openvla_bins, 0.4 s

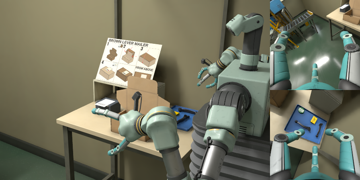R 390 -45 1952, -52 60 61, 58 -27 77, 65, tips 0 -41 146, 35 20 147, -35 20 147. L -69 119 1084, -59 12 80, 73 -34 59, 142, tips 0 82 147, 71 -41 147, -71 -41 147. Base. Camera 1703, 1 -94 -33

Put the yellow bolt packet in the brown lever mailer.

91 162 169 81 161 117 118 128 128 128 128 128 128 128 128 128 128 128 128 128 128 128 255 128 128 128 128 128 128 128 128 128 128 128 128
